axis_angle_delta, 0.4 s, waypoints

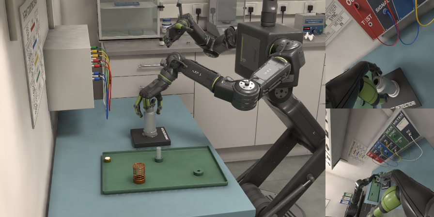R 355 -203 1145, -1 100 -6, 96 -1 -27, 96, tips 15 -12 123, 21 106 124, 4 106 125, -13 107 122, -28 104 102. L 587 129 917, 1 0 -100, -100 -3 0, 57, tips 15 -11 125, 24 -82 126, 6 -83 126, -10 -40 64, -22 -39 58. Base. Camera 987 1615 1519, -27 -89 -36, -96 29 0

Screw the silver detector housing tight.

right position: 0.0 0.0 0.0; rotation: -0.66 -0.76 0.01 0.1
left position: 0.2 0.0 0.0; rotation: 0.01 -0.01 1.00 39.6; gripper: 5.7; thumb: 0.0 0.0 0.0; index: 0.0 -0.1 0.0; middle: 0.0 0.0 0.0; ring: 0.0 0.0 0.2; little: 0.0 0.0 0.2
base: 0.0 0.0 0.0
